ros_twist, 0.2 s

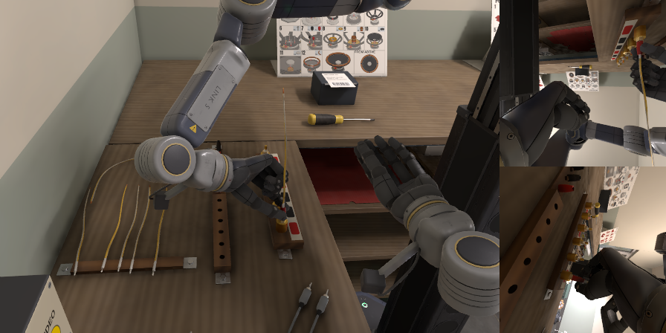R 322 52 65, -71 33 -62, -42 -91 0, 2, tips 15 34 124, 16 58 126, 6 44 74, -10 40 66, -21 39 60. L 207 80 195, 34 -82 46, 48 57 66, 0, tips 15 -41 123, 22 -51 126, 4 -50 125, -12 -51 122, -27 -53 109. Base. Camera 466 542 493, -14 -82 -56, -99 15 3

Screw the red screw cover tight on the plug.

right_twist: {linear: {x: 0.000, y: -0.002, z: -0.012}, angular: {x: 0.04, y: 0.00, z: -0.96}}
right_gripper: {position: 0.000}
right_thumb: {thumb_x: 0.005, thumb_y: -0.001, thumb_z: -0.004}
right_index: {index_x: 0.002, index_y: -0.012, index_z: 0.000}
right_middle: {middle_x: 0.000, middle_y: 0.000, middle_z: 0.000}
right_ring: {ring_x: 0.000, ring_y: 0.000, ring_z: 0.000}
right_little: {little_x: 0.000, little_y: 0.000, little_z: 0.000}
left_twist: {linear: {x: 0.000, y: 0.000, z: 0.000}, angular: {x: 0.00, y: 0.00, z: 0.00}}
left_gripper: {position: 0.000}
left_thumb: {thumb_x: 0.000, thumb_y: 0.000, thumb_z: 0.000}
left_index: {index_x: 0.000, index_y: 0.000, index_z: 0.000}
left_middle: {middle_x: 0.000, middle_y: 0.000, middle_z: 0.000}
left_ring: {ring_x: 0.000, ring_y: 0.000, ring_z: 0.000}
left_little: {little_x: 0.000, little_y: 0.000, little_z: 0.000}
cmd_vel: {linear: {x: 0.000, y: 0.000}, angular: {z: 0.00}}
